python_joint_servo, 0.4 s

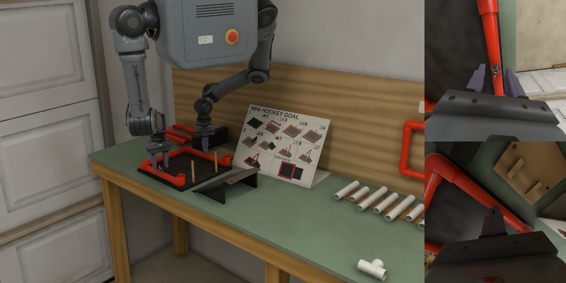R joints 31 23 -57 61 -59 -43 -60, 440 -189 70, 0 0 -100, -37 -93 0, 2. L joints -3 0 -28 79 8 -77 20, 360 73 71, 0 0 -100, 1 100 0, 44. Torso joints 767. Base. Camera -1390 665 873, 84 -41 -36, -45 -89 -4
right.servo_j([0.549, 0.406, -0.998, 1.065, -1.024, -0.756, -1.039])
right.gripper.move(0.002)
left.servo_j([-0.049, -0.008, -0.489, 1.387, 0.137, -1.341, 0.344])
left.gripper.move(0.044)
torso.move(0.767)
base.move(0.000, 0.000, 0.000)

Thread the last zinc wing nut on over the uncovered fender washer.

right.servo_j([0.403, 0.341, -0.706, 1.081, -0.980, -0.948, -0.380])
right.gripper.move(0.000)
left.servo_j([-0.050, -0.007, -0.489, 1.389, 0.138, -1.342, 0.344])
